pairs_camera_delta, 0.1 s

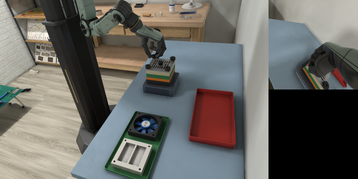R 96 -174 999, 12 80 59, 99 -11 -5, 16, tips 19 38 148, 31 73 149, 8 74 150, -13 52 67. Camera 623, -12 -79 -60

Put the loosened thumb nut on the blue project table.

position x=+0 y=+0 z=-1 rotation rx=-1.9 ry=-14.0 rz=-10.2 grip=-15 thumb thumb_x=+1 thumb_y=+16 thumb_z=-5 index index_x=-2 index_y=-7 index_z=-2 middle middle_x=-1 middle_y=-10 middle_z=-4 ring ring_x=+0 ring_y=-1 ring_z=+0
